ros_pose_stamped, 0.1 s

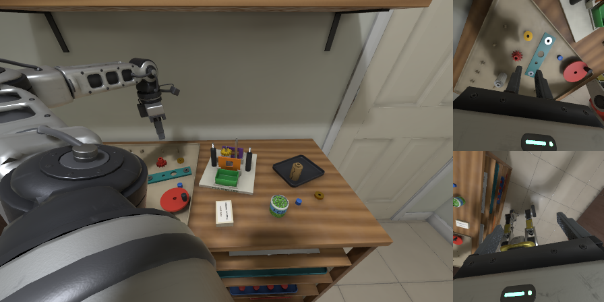R 361 -181 365, 0 0 -100, 0 -100 0, 110. L 219 636 174, 0 0 -100, -13 -99 0, 27. Base. Head 53 37. Camera 92 70 495, 48 64 -60, 80 -60 0
right_pose: {position: {x: 0.3607, y: -0.1807, z: 0.3651}, orientation: {x: 1.000, y: 0.000, z: 0.000, w: 0.000}}
right_gripper: {position: 0.1100}
left_pose: {position: {x: 0.2192, y: 0.6361, z: 0.1736}, orientation: {x: -0.998, y: 0.067, z: -0.001, w: 0.000}}
left_gripper: {position: 0.0275}
base: {forward: 0.0000, left: 0.0000, turn_left: 0.000}
head: {pan: 0.930, tilt: 0.647}

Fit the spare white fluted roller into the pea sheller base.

right_pose: {position: {x: 0.3607, y: -0.1807, z: 0.3652}, orientation: {x: 1.000, y: 0.000, z: 0.000, w: 0.000}}
left_pose: {position: {x: 0.1811, y: 0.6721, z: 0.1646}, orientation: {x: -0.998, y: 0.058, z: -0.001, w: 0.000}}
head: {pan: 0.928, tilt: 0.647}
